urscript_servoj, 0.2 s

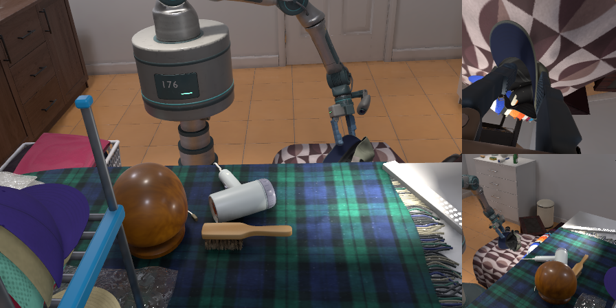R joints -106 98 59 -61 39 140, 2 610 517, 53 18 -83, -34 94 -1, 40. Torso joints 218. Camera 1572 374 1446, -84 -13 -52, -10 99 -8
servoj([-1.8453, 1.7027, 1.0218, -1.0646, 0.6871, 2.4363])
rq_move(142)
set_torso([0.218])

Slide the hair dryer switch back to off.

servoj([-1.8575, 1.6666, 1.0674, -1.0666, 0.6867, 2.4534])
